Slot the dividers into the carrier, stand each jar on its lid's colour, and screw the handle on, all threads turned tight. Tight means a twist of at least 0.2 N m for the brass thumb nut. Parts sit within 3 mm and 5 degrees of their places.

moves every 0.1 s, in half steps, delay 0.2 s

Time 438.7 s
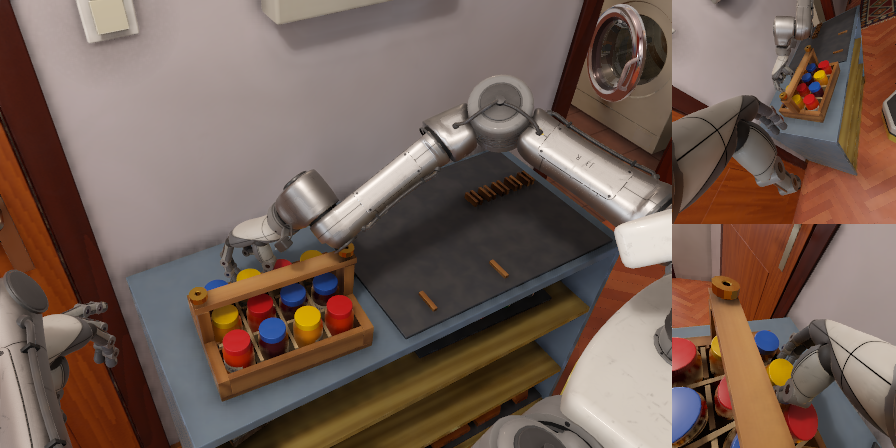C543 R462712440495599487407501537041t514522634i526578635m507579636r489546560e571630456 L421671355500600500470500405077t511496634i525403636m506402635r481344605e470621269

Rt501516497
Rt501516497
Rt500516497
Rt499491500i500505500m500505500
Rt498487499i499506500
Rt498487499i499506500
Ri500506500m500505500
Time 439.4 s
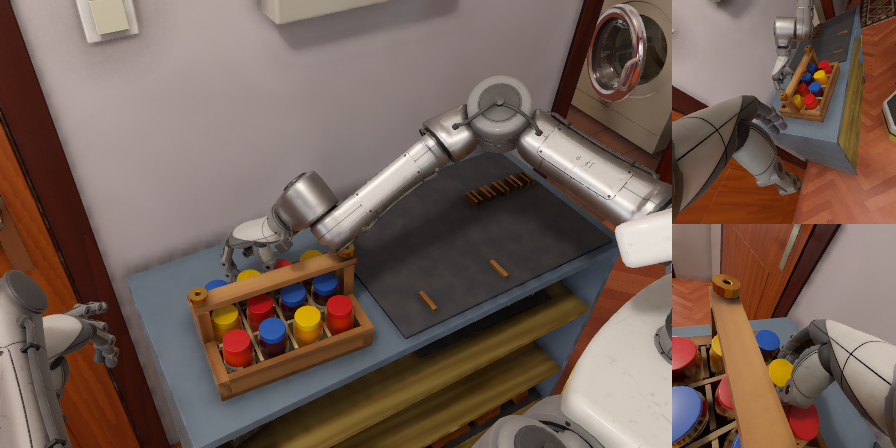C543 R462713440495599487407500537045t513519634i526580635m507581635r489547560e570631456 L421671355500600500470500405077t511496634i525403636m506402635r481344605e470621269

Rt500501500
Rt501505501i500502500
hold
hold
hold
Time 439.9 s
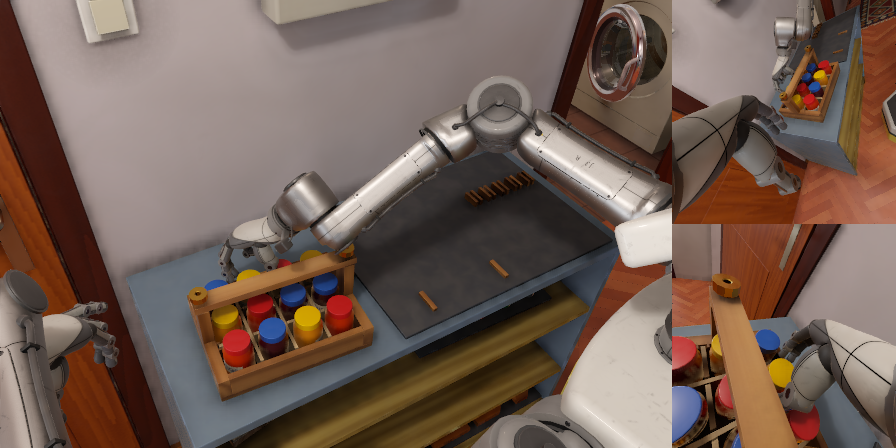C543 R462713440495599487407501537059t512512634i525587635m507587636r489547560e570631456 L421671355500600500470500405077t511496634i525403636m506402635r481344605e470621269

Rt500501500
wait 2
R503490499
R504480499
R504474499
R506472500
R513476505
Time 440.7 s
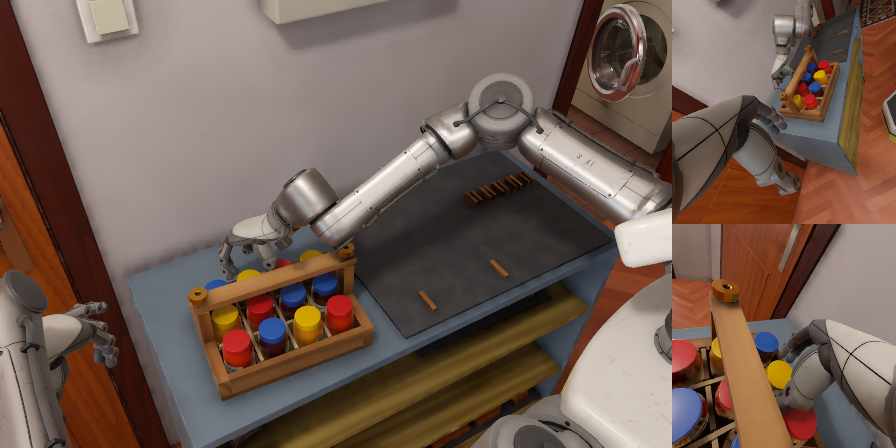C543 R462711440495599487407500537057t513514634i525587635m507587636r489547560e571630456 L421671355500600500470500405077t511496634i525403636m506402635r481344605e470621269

R528482510
R551488518
R567494526e547484534
R563502525500500500500e544490531
R545508516e530504524
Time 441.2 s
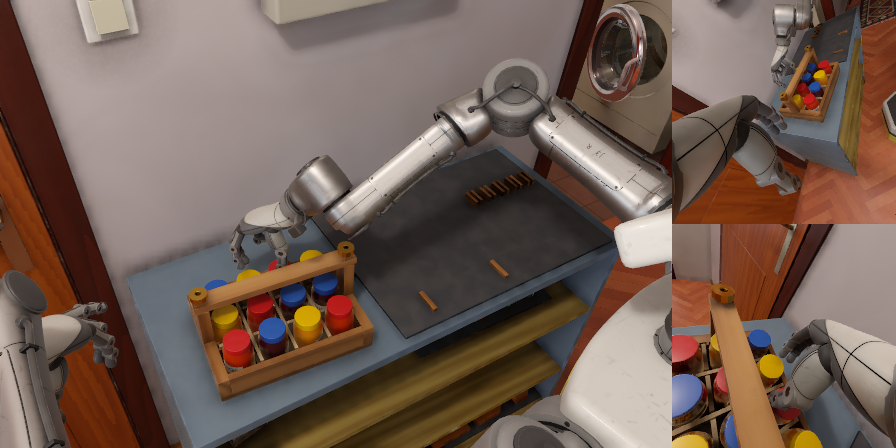C543 R469706443495599487407500537057t513514634i525587635m507587636r489547560e577625460 L421671355500600500470500405077t511496634i525403636m506402635r481344605e470621269

R523516506e510512512
R508520501e497516503
R503520499e492516499
R503518499
R504512499
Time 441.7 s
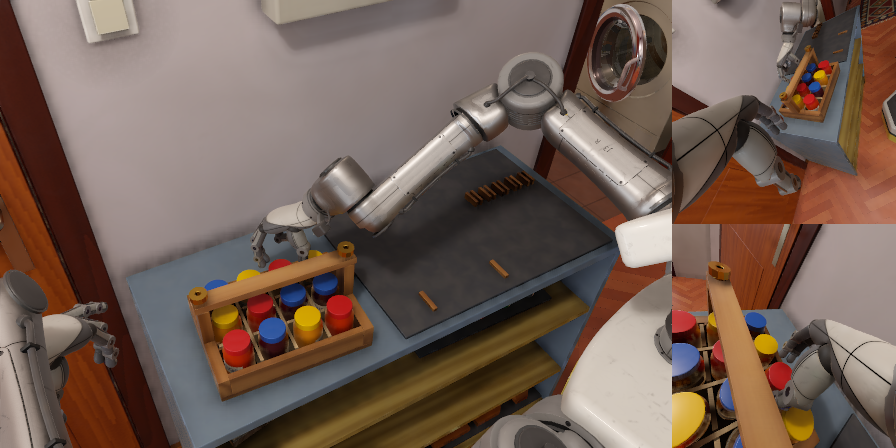C543 R477710446495599487407500537057t513514634i525587635m507587636r489547560e584626465 L421671355500600500470500405077t511496634i525403636m506402635r481344605e470621269

R504508499
hold
hold
hold
Rt501503500i501497500m500496500r500497511
Rt501507500i501493500m500493500
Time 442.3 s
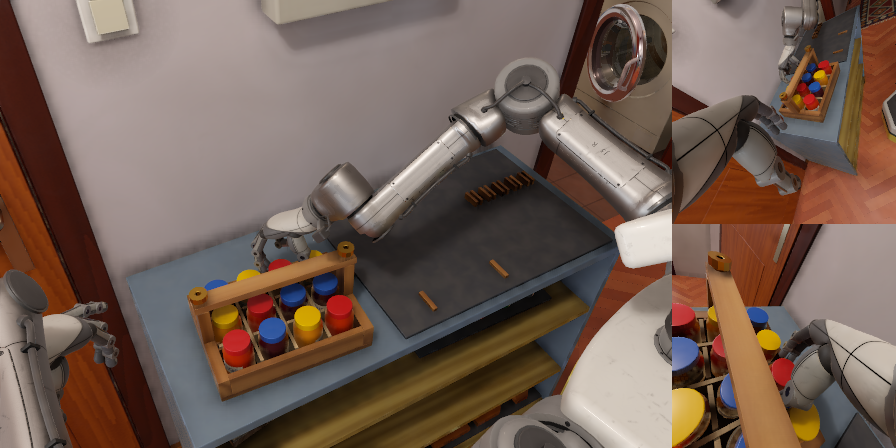C543 R477713446495599487407500537057t513514634i525587635m507587636r489547560e583628466 L421671355500600500470500405077t511496634i525403636m506402635r481344605e470621269

Rt502510500i500490500m500490500r500498509
Rt500503500i500497500m500499499
Rt500503499m500499499r500501500
R503496499t500509498i500499499m500496498r500500497
R503494499t501514497i499495499m500492498
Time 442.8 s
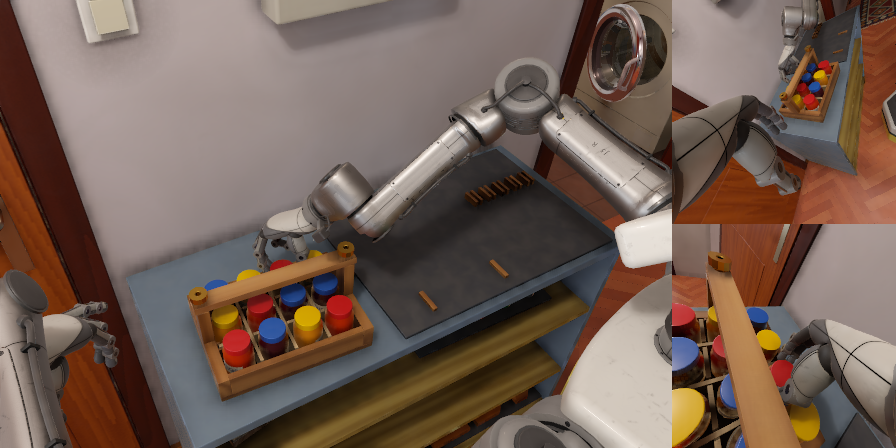C543 R477713446495599487407500537043t514520634i526579635m507581636r489543571e583628466 L421671355500600500470500405077t511496634i525403636m506402635r481344605e470621269

R504492501t500512498r500500497
R503492503t500513498i499494500m500489498r500500497
R502494505t500513498r500500497
R503500503t500514498i500494499r500500497
R504504501t500515498r500501497
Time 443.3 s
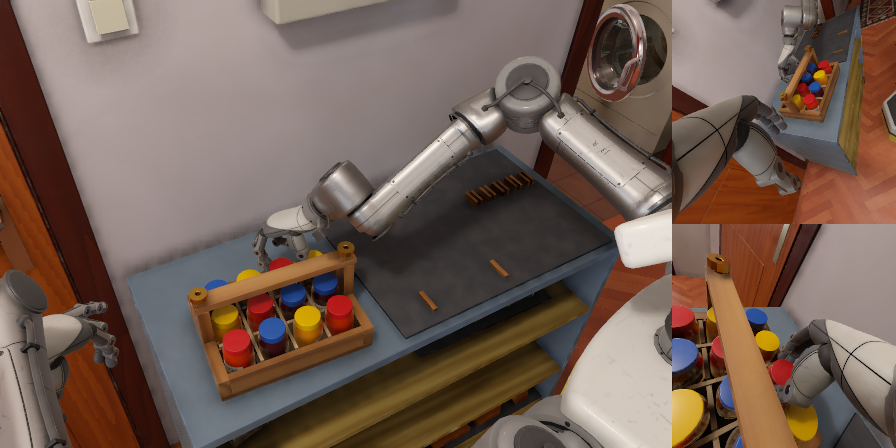C543 R477712446495599487407500537041t514523634i525578635m507581635r489544567e584628466 L421671355500600500470500405077t511496634i525403636m506402635r481344605e470621269

R504504501t500515497r500501497
R504502501t500515497r500501497
R504502499t500515497
Rt500515497r500501498
R502502501t500515497r500502499
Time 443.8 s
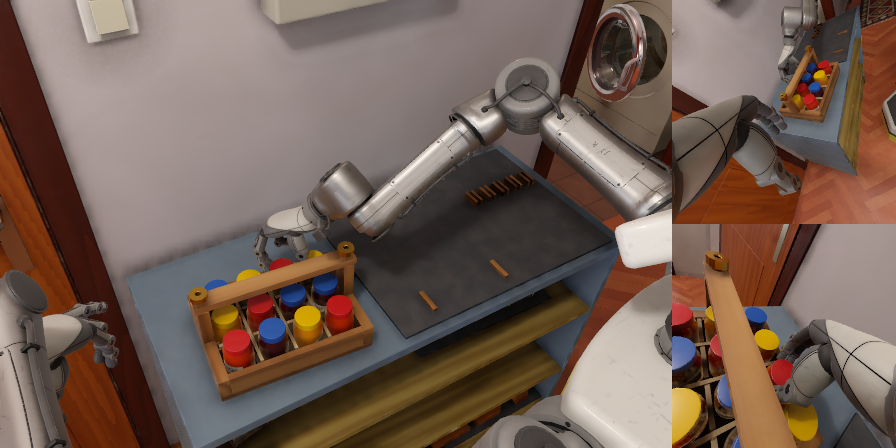C543 R477712447495599487407500537040t514522634i526577635m507580635r489545562e584628466 L421671355500600500470500405077t511496634i525403636m506402635r481344605e470621269

Rt500515497
Rt499491500i500505500m500505500
Rt498487499i499506500
Rt498487499i498506500m500505500
Ri499506500m500505500
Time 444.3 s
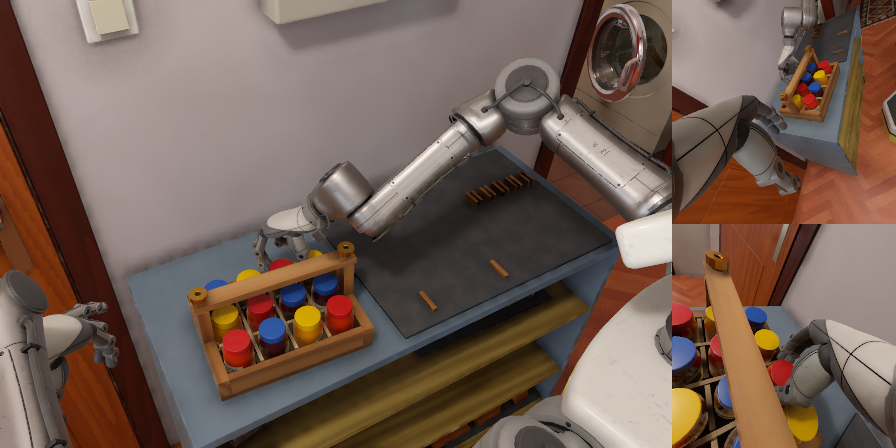C543 R477713447495599487407500537045t513519634i526579635m507582635r489547560e584628466 L421671355500600500470500405077t511496634i525403636m506402635r481344605e470621269

Rt500501500i500505500m500502500
Rt501504501
Rt501505501
Ri500500501m499500500
hold
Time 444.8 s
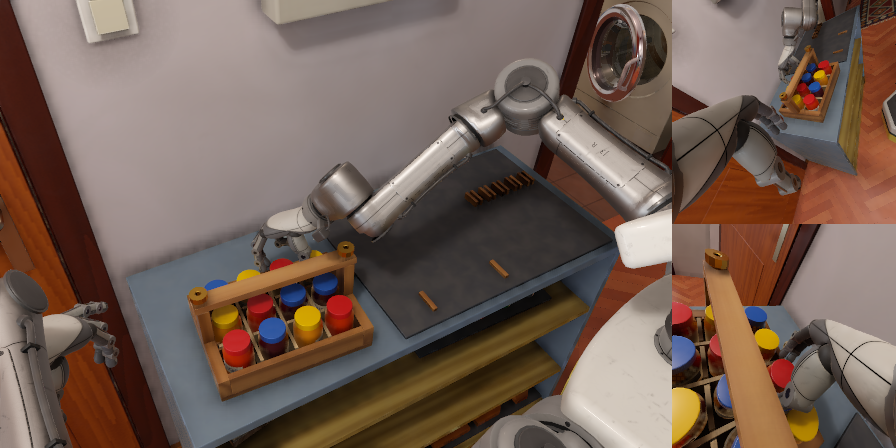C543 R477713447495599487407500537059t512512634i525587635m507587635r489547560e584629466 L421671355500600500470500405077t511496634i525403636m506402635r481344605e470621269

hold
R504474499
R504450499
R503440499e503456486
R503442499e502454484
R503442499
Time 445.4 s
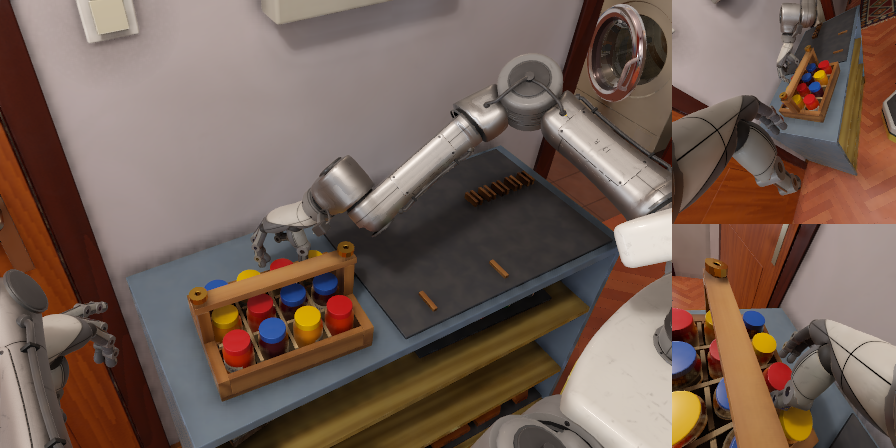C543 R477708447495599487407500537056t513514634i525587636m506587635r489547560e585625466 L421671355500600500470500405077t511496634i525403636m506402635r481344605e470621269

R503442499
R504442499
R504446499
R504466499
R503488499
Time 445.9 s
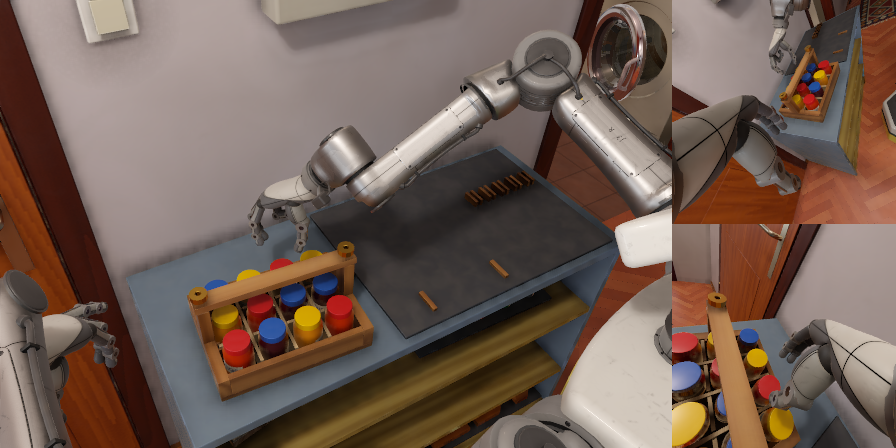C543 R477693447495599487407500537056t513514634i525587636m506587635r489547560e587614463 L421671355500600500470500405077t511496634i525403636m506402635r481344605e470621269

hold
hold
R503512497t500501500i501500500m501500500r500497511
R504528495r500498508e487518500
R503544497r500500507e486528503
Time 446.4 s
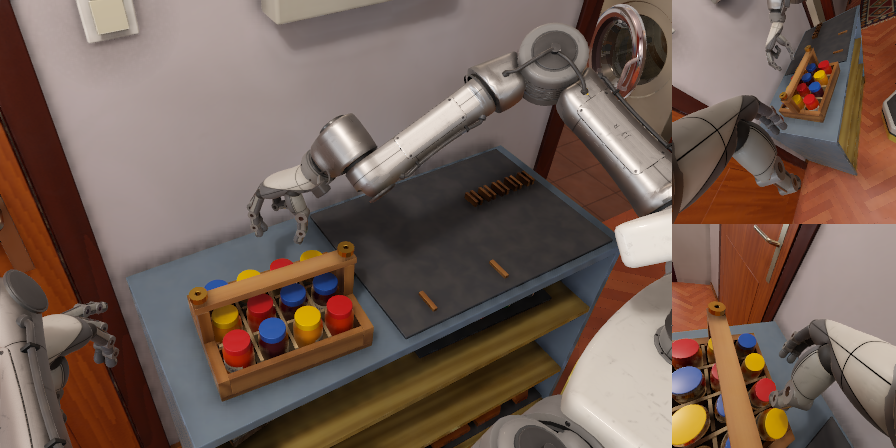C543 R477689447495599487407500537056t513514634i525587636m506587635r489547560e588612462 L421671355500600500470500405077t511496634i525403636m506402635r481344605e470621269

R503554499r500499503e485538507
R504560501e486544510
R504556499e486544510
R503532499
R503510499
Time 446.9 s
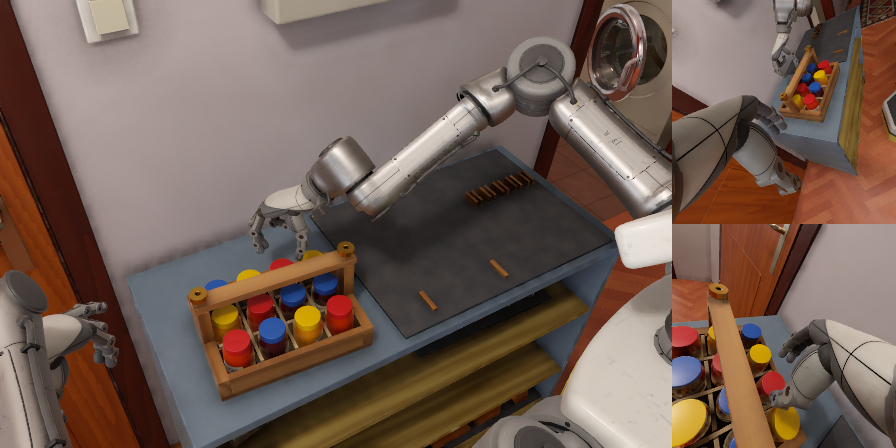C543 R477701446495599487407500537056t513515634i526587636m507587635r489543571e585619464 L421671355500600500470500405077t511496634i525403636m506402635r481344605e470621269

hold
hold
R504504506
R505512510
R504524508
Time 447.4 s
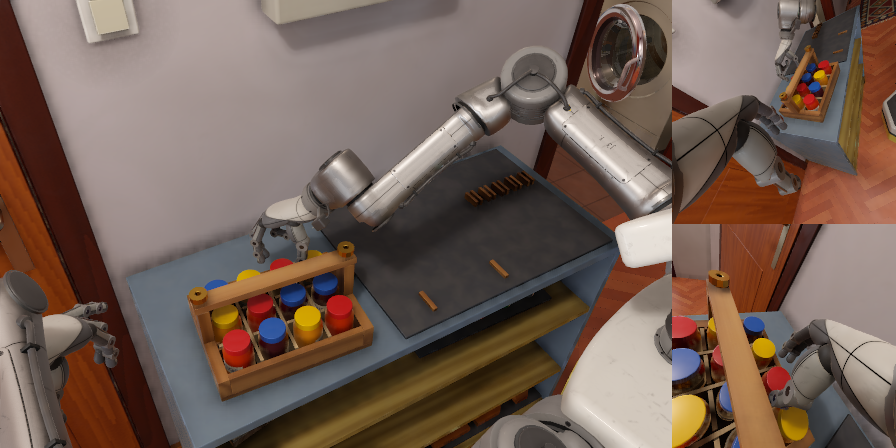C543 R477706446495599487407500537056t513515634i526587636m507587635r489543571e584622465 L421671355500600500470500405077t511496634i525403636m506402635r481344605e470621269

R504530501
R503524499
R503514499
R503504499
hold
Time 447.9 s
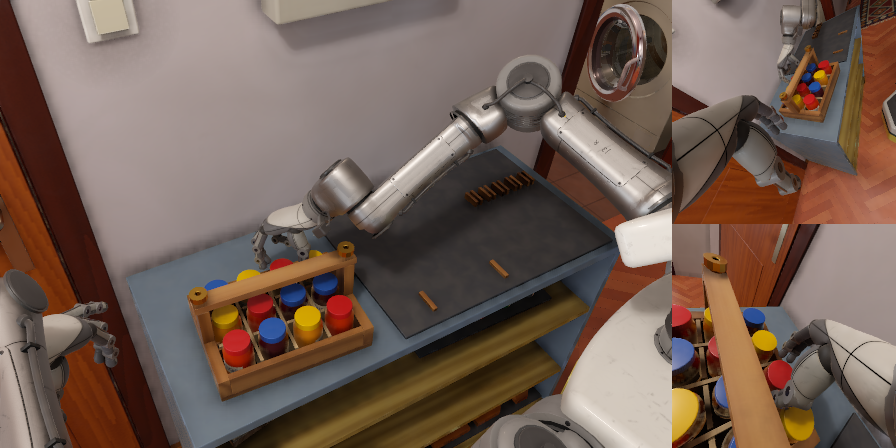C543 R477712447495599487407500537056t513515634i526587636m507587635r489543571e584627466 L421671355500600500470500405077t511496634i525403636m506402635r481344605e470621269

hold
Rt501503500i500496500m500496500
Rt501507500i500493500m500493500
Rt502509500i500490500m500490500
Rt501505500i500494500m500495500
Rt500498500i500494500m499500500
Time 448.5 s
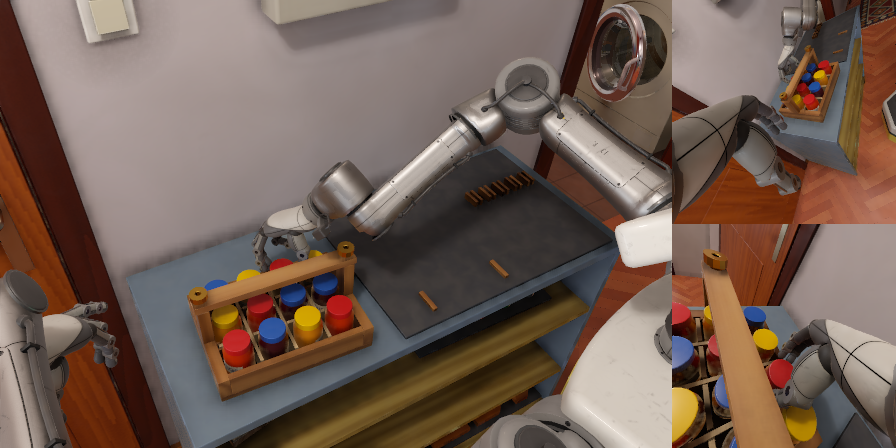C543 R477713447495599487407500537049t513518634i526583636m507583635r489543571e584628466 L421671355500600500470500405077t511496634i525403636m506402635r481344605e470621269

Rt500505499i500497499m500497499
Rt501513498i499495499m500494498r500500497
Rt502518497i499494498m500492498
Rt501517497r500500497
Rt501517497i499491498m500491498r500500497
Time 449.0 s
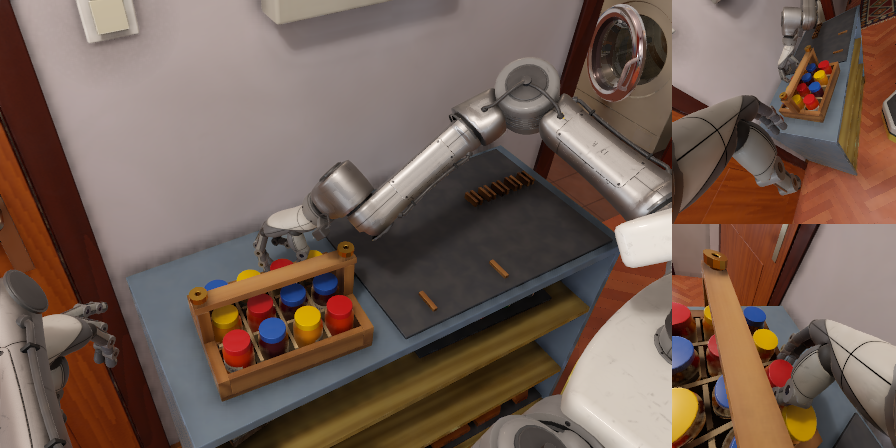C543 R477713447495599487407500537042t514520634i526578636m507579635r489543571e584628466 L421671355500600500470500405077t511496634i525403636m506402635r481344605e470621269

Rt501517497r500500497
R504496501t501517497r500500497
R504494501t501517497r500501497
R503492499t501517497m499492498r500501497
R501492496t501517497i499492499r500501497
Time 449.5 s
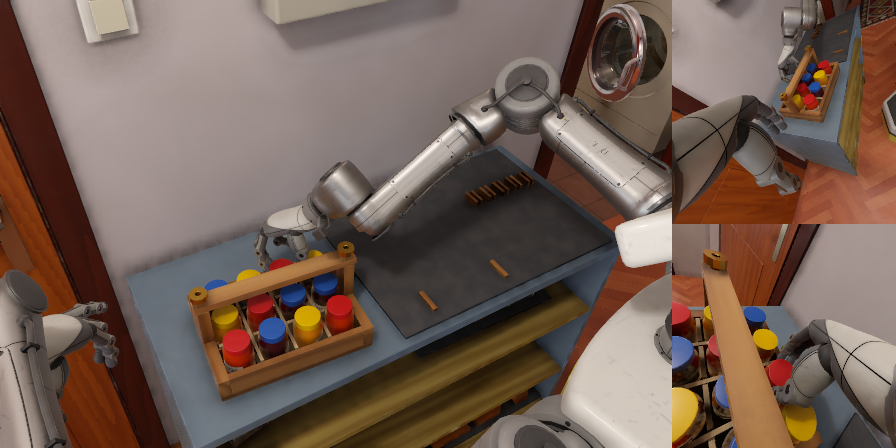C543 R477712448495599487407500537040t514521634i526577635m507579635r489543565e584628466 L421671355500600500470500405077t511496634i525403636m506402635r481344605e470621269

R502494494t501517497r500501498
R502498494t501517497r500501498
R501502496t501517496r500501499
R503504499t501517496r500502499
R503504499t501517497
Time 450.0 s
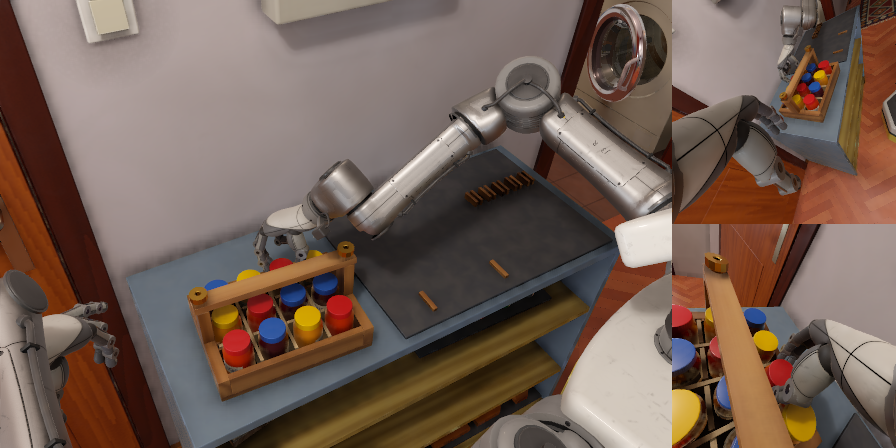C543 R477712447495599487407500537040t514522634i526577636m506579635r489545561e584628466 L421671355500600500470500405077t511496634i525403636m506402635r481344605e470621269

Rt501516497
Rt501516497
Rt501517497
Rt501517497
Rt501517497i499492498
Rt498488499i500506500m500505500
Rt498487500i499506501m500504500
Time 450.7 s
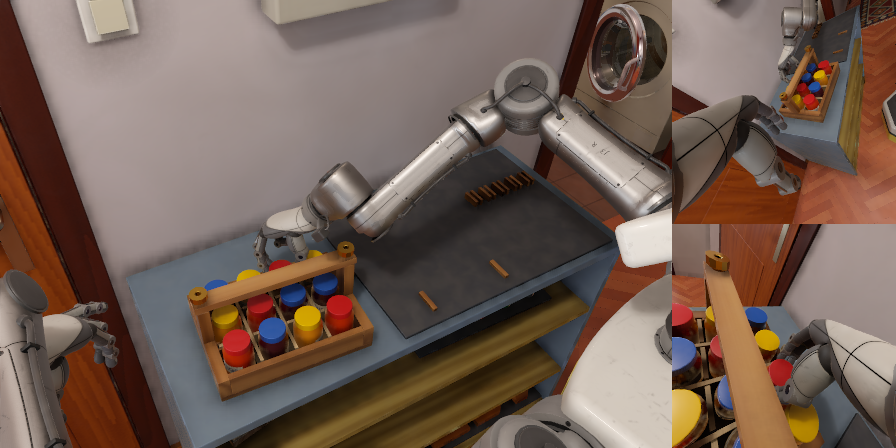C543 R477713447495599487407500537040t514522634i526577636m506579635r489547560e583628466 L421671355500600500470500405077t511496634i525403636m506402635r481344605e470621269

Rt498487500i499507501m499504500
Rt499495500i499506500m500505500
Rt500503500i500503499m500505500
Rt501505500i500503499
Rt501505500i500501499m500501500
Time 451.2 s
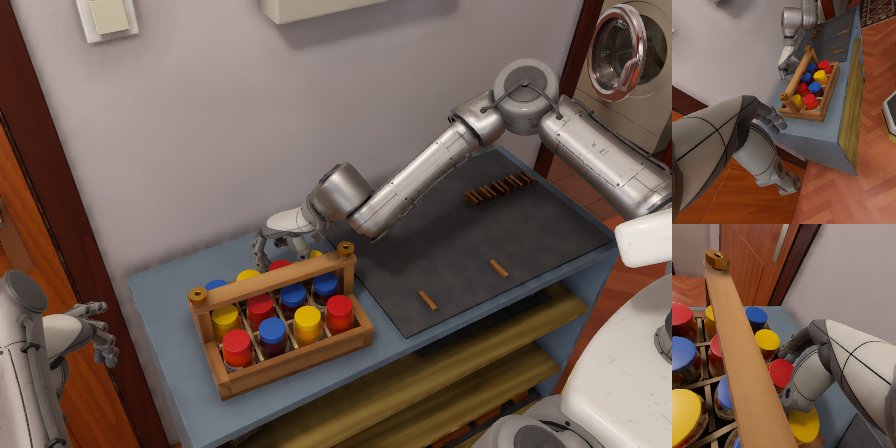C543 R477713447495599487407500537060t512509634i525586636m506585635r489547560e583629466 L421671355500600500470500405077t511496634i525403636m506402635r481344605e470621269

hold
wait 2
R504476499e500482494
R504452499e502462488
R503440499e503456486
R503442499e503460486
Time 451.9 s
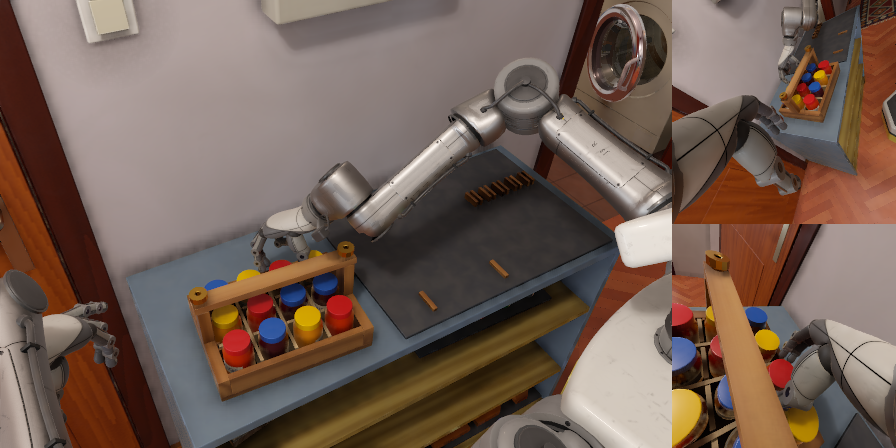C543 R477713447495599487407500537057t513514634i525587635m506587635r489547560e584627466 L421671355500600500470500405077t511496634i525403636m506402635r481344605e470621269

R504442501e505462487
R504442501e505462487
R503442499e505464487
R503446499e503470486
R503466499
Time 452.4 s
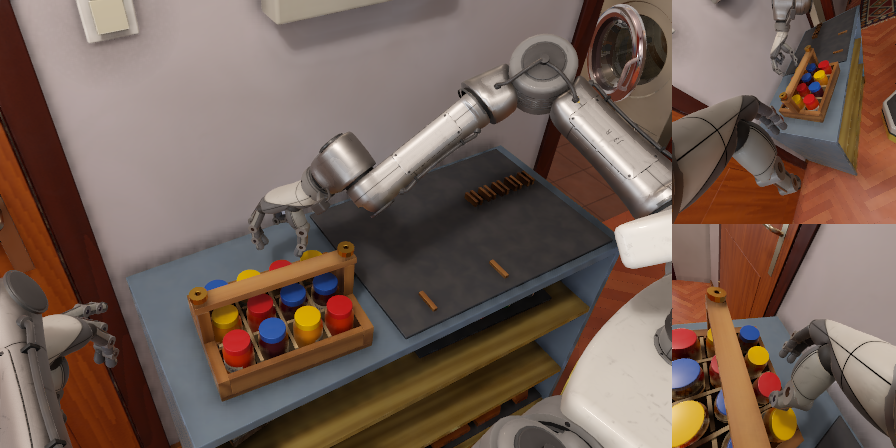C543 R477696447495599487407500537057t513514634i525587635m506587635r489547560e586615463 L421671355500600500470500405077t511496634i525403636m506402635r481344605e470621269

R504486499
hold
hold
hold
hold
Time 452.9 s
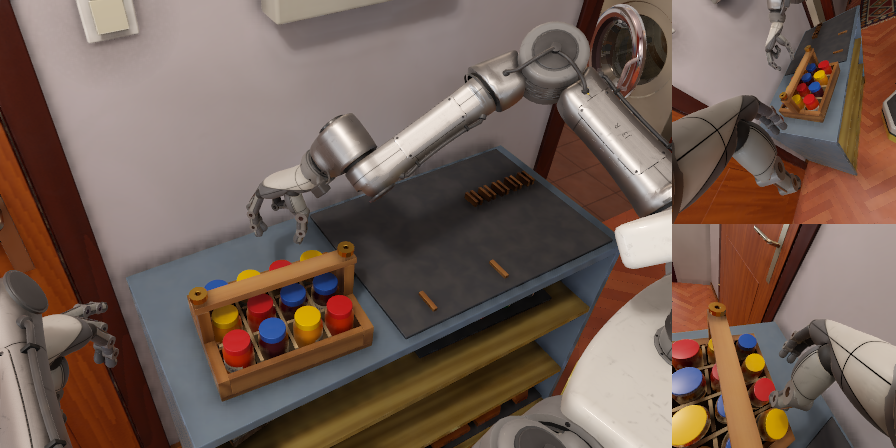C543 R477689447495599487407500537057t513514634i525587635m506587635r489547560e587611461 L421671355500600500470500405077t511496634i525403636m506402635r481344605e470621269

R501498492502492501500i501500500m501500500r500496511
R497500484504484501500
R494500475504476499500r500498509
R492498469504468499500
R490498464506464500500
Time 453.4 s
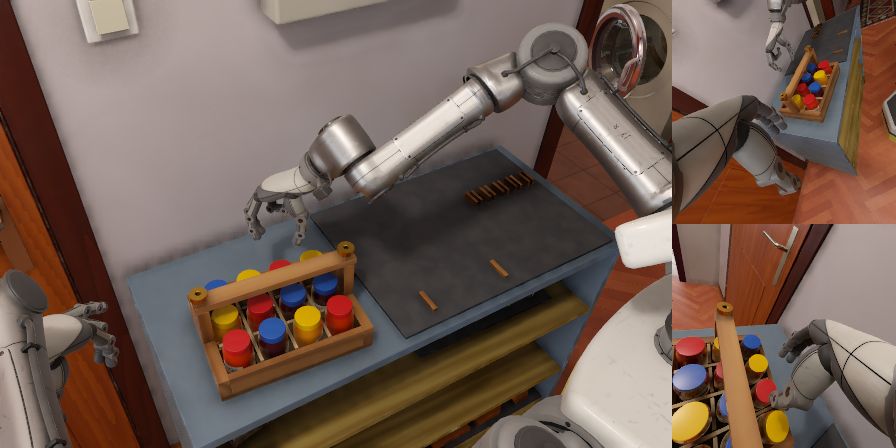C543 R476689445496599488404500530057t513514634i526587635m507587635r489543570e587611461 L421671355500600500470500405077t511496634i525403636m506402635r481344605e470621269

R490498464506464500500
R491498465506464500500e476514489
R491498465506466500500e476518491
R490498462506464500500e475526493
R491500465506464500500e476532496
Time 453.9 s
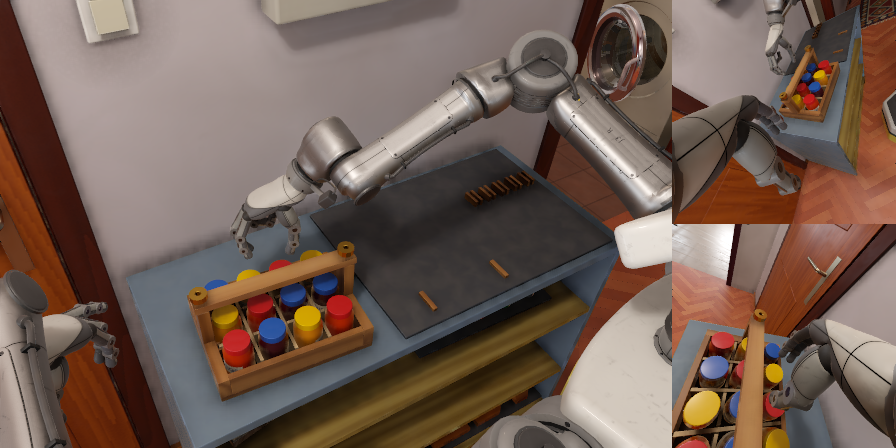C543 R473689436500600493400499497056t513514634i526587635m507587635r489543571e583613459 L421671355500600500470500405077t511496634i525403636m506402635r481344605e470621269

R493500466506464502500e475534497
R491498465506464502500
R491498465506464502500
R491500465506464502500
R491500465505466504500
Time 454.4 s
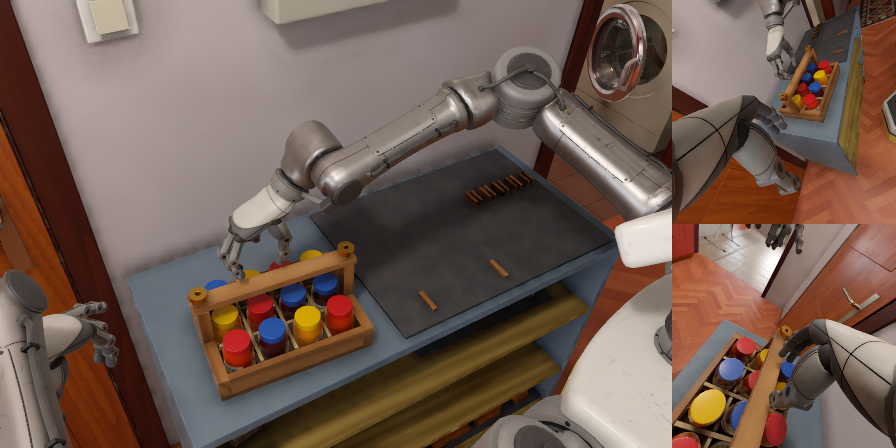C543 R470689427500600499406500467056t513514634i526587635m507587635r489543571e577620458 L421671355500600500470500405077t511496634i525403636m506402635r481344605e470621269

R491500465505466504500
R493498466505464504500
R494500464505464504500
R491500465505464504500e468532476
R491502467504464506500e467528473
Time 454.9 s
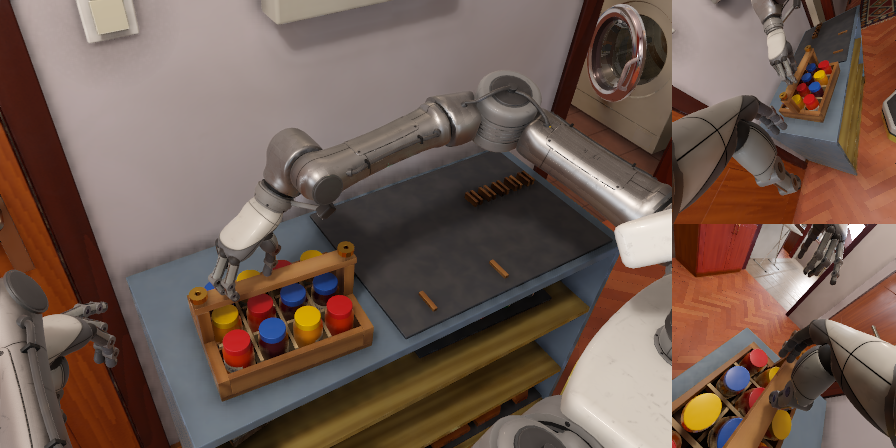C543 R466690418497600503422500438056t513514634i526587635m507587635r489543571e571629456 L421671355500600500470500405077t511496634i525403636m506402635r481344605e470621269

R493502466502464505500
R493502466502464505500
R493504466504466506500
R494506468502468505500
R494506475502474505500
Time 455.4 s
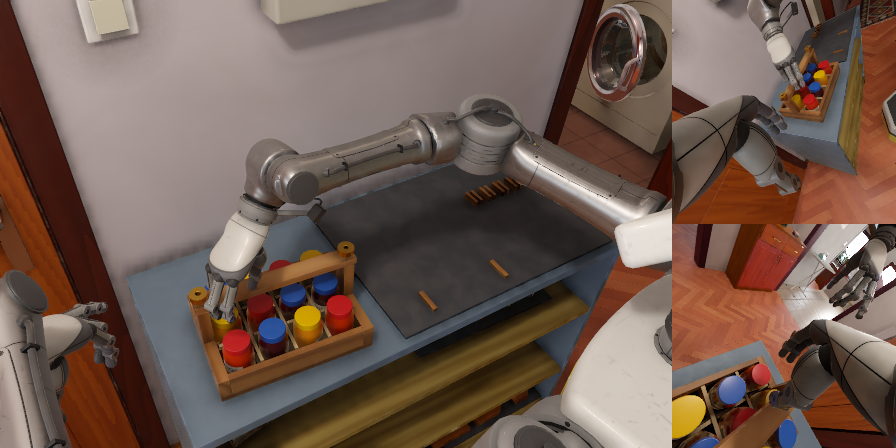C543 R463690409491599505447499415056t513514634i526587635m507587635r489543571e564636450 L421671355500600500470500405077t511496634i525403636m506402635r481344605e470621269

R498512482501480503500
R502530490502490501500
R503550497e491526490
R503558499
R503552499
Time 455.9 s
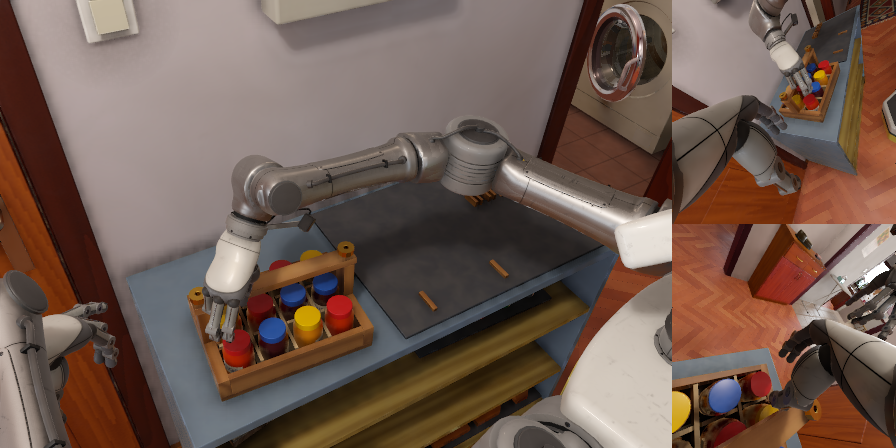C543 R461696403487599505467500406056t513514634i526587635m507587635r489543571e559642444 L421671355500600500470500405077t511496634i525403636m506402635r481344605e470621269

R503530499
R504510499
hold
hold
R501502503
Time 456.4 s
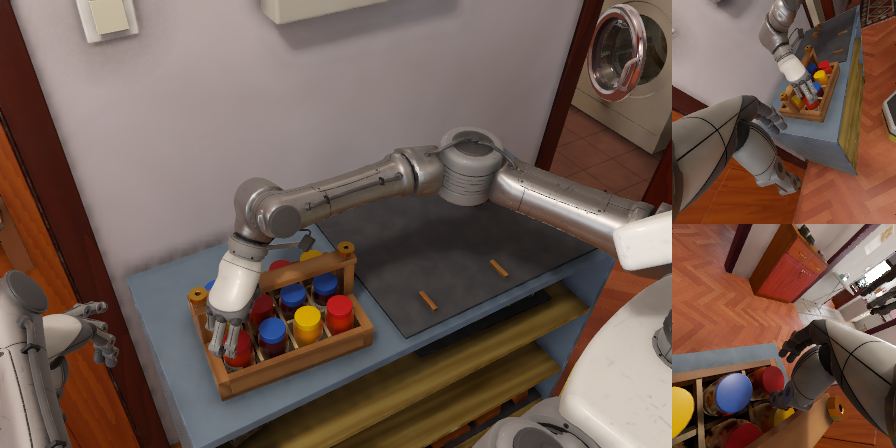C543 R461706403487599505466500406056t513514634i526587635m507587635r489543571e558648444 L421671355500600500470500405077t511496634i525403636m506402635r481344605e470622269

R501510503
R502522501
R502530501
R503526499
R504514499
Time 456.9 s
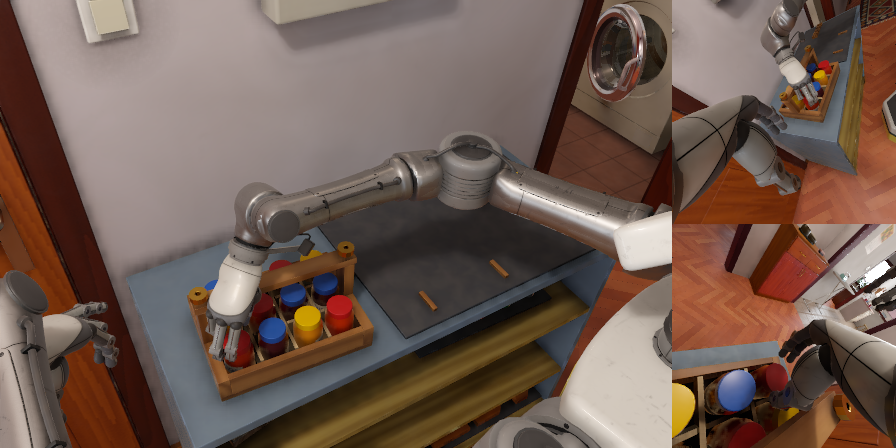C543 R461710403487599505466500406056t513514634i526587635m507587635r489543571e558650444 L421671355500600500470500405077t511496634i525403636m506402635r481344605e470622269

R504506499
hold
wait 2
Rt501503500i500496500m500496500
Rt501507500i500493500m500493500
Rt502510500i500490500m500490500
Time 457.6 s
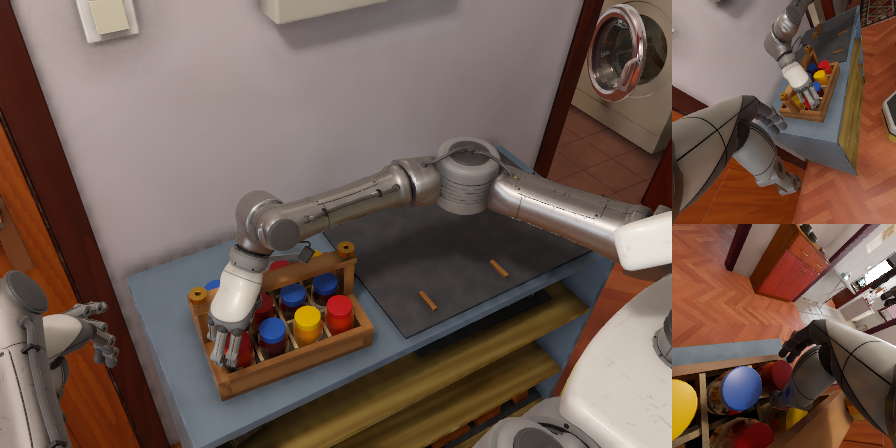C543 R461713403487599505466500406056t513515634i526587635m507587635r489543571e558653444 L421671355500600500470500405077t511496634i525403636m506402635r481344605e470622269

Rt502510500i500495500m500495500
Rt499497500i500496500m500499500
Rt500502500i499499500m500497499
Rt500509498i499496499m499494498r500500497
Rt501517497i499495499m499492498
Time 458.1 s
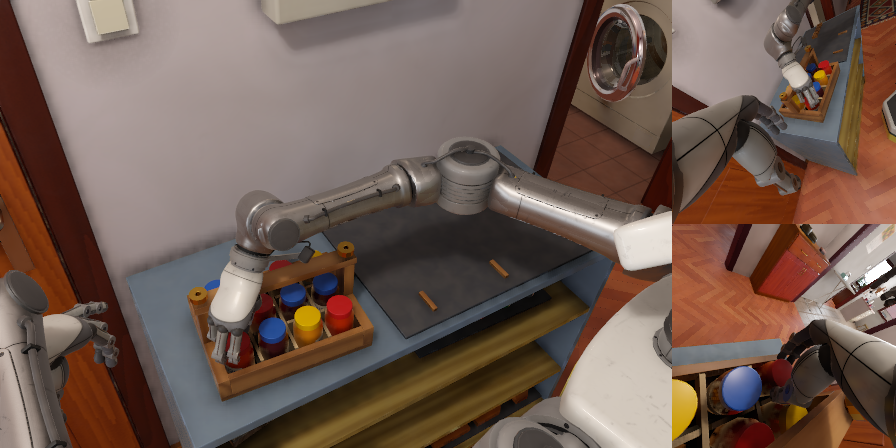C543 R461713403487599505466500406044t513519634i526578635m507580636r489543571e558653444 L421671355500600500470500405077t511496634i525403636m506402635r481344605e470622269

Rt501517497i500494499r500500497
Rt501516497i499493499m500491498r500500497
Rt501516497r500500497
R504496499t501516497r500500497
R504494499t501516497r500501497
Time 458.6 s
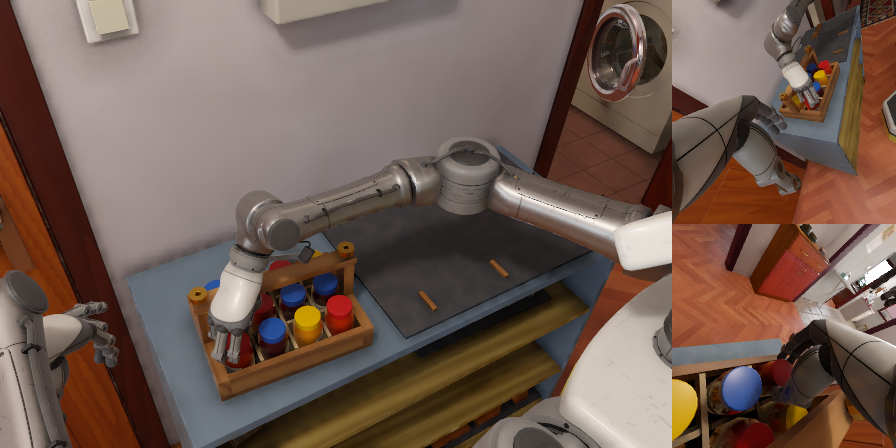C543 R461713403487599505466500406041t514521634i525578635m507579636r489543567e558653444 L421671355500600500470500405077t511496634i525403636m506402635r481344605e470622269

R503492499t501516497r500501497
R503492499t501516497r500501497
R506494496t500516497r500501497
R506498496t500516497
R505500498t500516497r500501499
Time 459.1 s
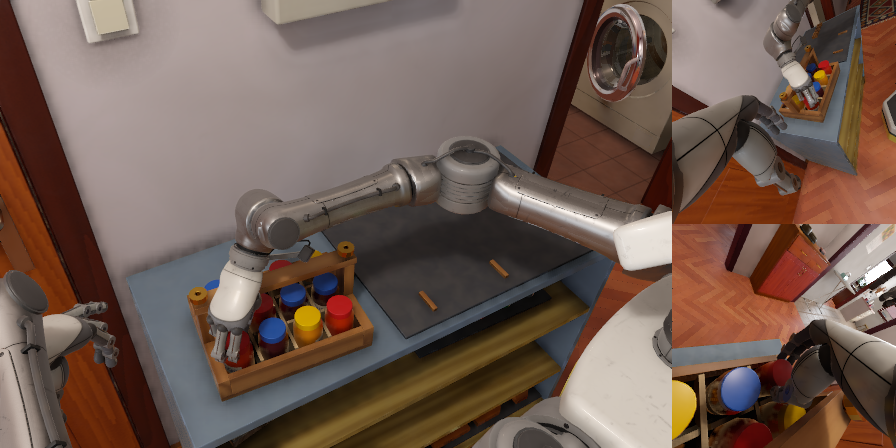C543 R461712403487599505466500406041t514521634i525578635m507579636r489545563e558652444 L421671355500600500470500405077t511496634i525403636m506402635r481344605e470622269

R504504499t500516497r500501499
R504504499t500516497
Rt500516497i500493499e495498492
R503500499t500516497
Rt500516497
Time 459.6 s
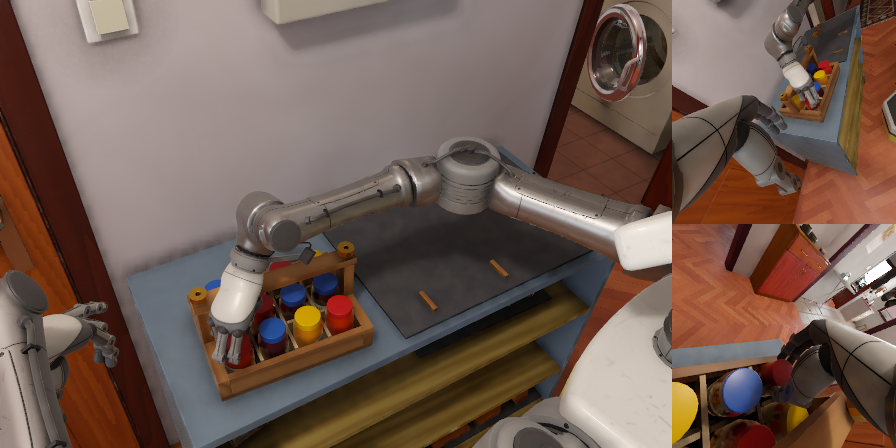C543 R461713403487599505466500406041t514521634i525578635m507579636r489546560e558653444 L421671355500600500470500405077t511496634i525403636m506402635r481344605e470622269

Rt500516497
Rt500516497
Rt498488499i499505500m500505500
R504500499t498487499
Rt498487499i498506500
Rt499495500i500506500m500505500
Rt500503501i500505500
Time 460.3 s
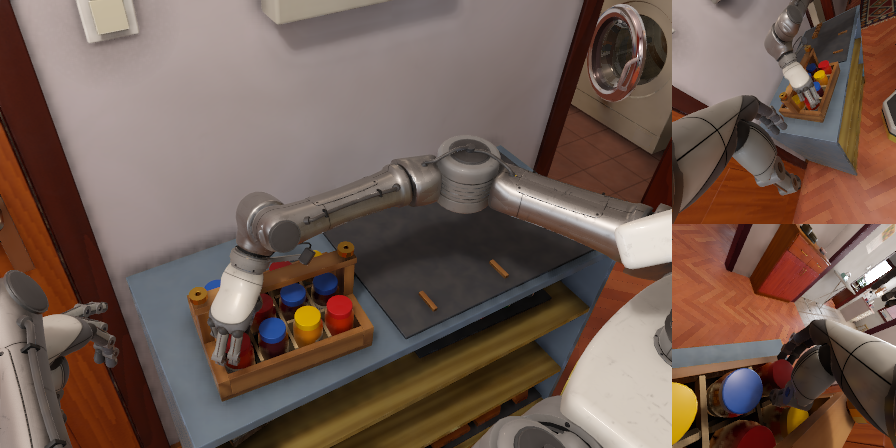C543 R461713402487599505466500406046t513517634i525579635m507581635r489546560e558652444 L421671355500600500470500405077t511496634i525403636m506402635r481344605e470621269

Rt501506501
hold
hold
hold
Rt500501500
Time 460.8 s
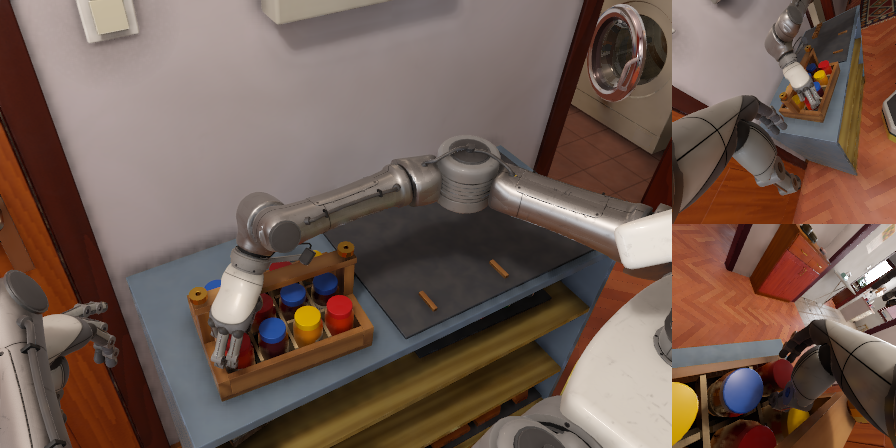C543 R461713402487599505466500406057t513514634i525587635m507587636r489546560e558652444 L421671355500600500470500405077t511496634i525403636m506402635r481344605e470621269

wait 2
R503488499
R503480499
R504474499
R506472500
R515474505
R528480512
